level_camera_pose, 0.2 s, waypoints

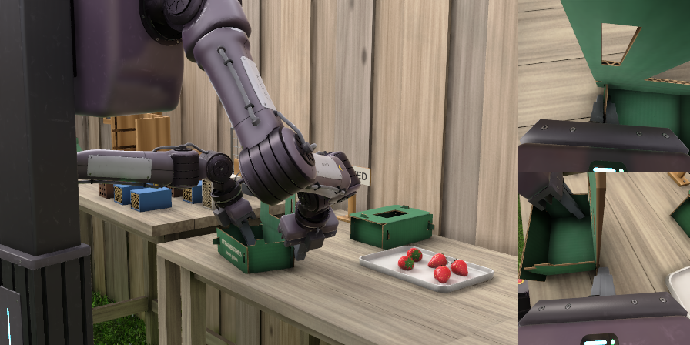R 87 443 1471, -13 78 61, 93 -11 34, 0. L -18 461 1610, 39 90 20, 41 2 -91, 3. Base. Camera 480, 0 18 98, 100 0 0
R522611618487578561593489534000 L496615652539590520541502409003 B500500500

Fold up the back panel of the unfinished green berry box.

R520612617486578561593490535000 L496617653538591520543502410000
